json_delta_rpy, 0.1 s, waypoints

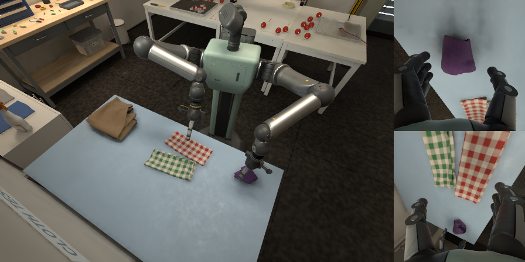R 462 -109 984, 38 0 -93, -93 -1 -38, 126, tips 0 -76 145, 23 74 146, 0 74 147, -23 74 146. L 561 243 895, 1 0 -100, 83 -55 1, 113, tips 0 67 145, 23 -63 147, 0 -64 147, -23 -63 147. Base. Camera 1060 100 1824, -58 -18 -80, -30 95 0

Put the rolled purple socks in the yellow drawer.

{"right": {"position": {"x": -0.2, "y": 0.0, "z": -0.1}, "rotation": {"roll": -0.4, "pitch": 0.3, "yaw": 0.4}, "thumb": {"thumb_x": 0.0, "thumb_y": -1.1, "thumb_z": -0.1}, "index": {"index_x": 0.0, "index_y": 0.1, "index_z": 0.0}, "middle": {"middle_x": 0.0, "middle_y": 0.1, "middle_z": -0.6}, "ring": {"ring_x": 0.0, "ring_y": 0.1, "ring_z": 0.0}}, "left": {"position": {"x": 0.0, "y": 1.9, "z": -43.9}, "rotation": {"roll": 2.2, "pitch": 2.6, "yaw": -0.1}, "grip": 0.84, "thumb": {"thumb_x": 0.0, "thumb_y": -4.6, "thumb_z": 1.1}, "index": {"index_x": 0.0, "index_y": 1.8, "index_z": 0.5}, "middle": {"middle_x": 0.0, "middle_y": 1.9, "middle_z": 0.5}, "ring": {"ring_x": 0.0, "ring_y": 1.8, "ring_z": 0.5}}, "base": {"forward": 0.3, "left": -0.5, "turn_left": 0.0}}
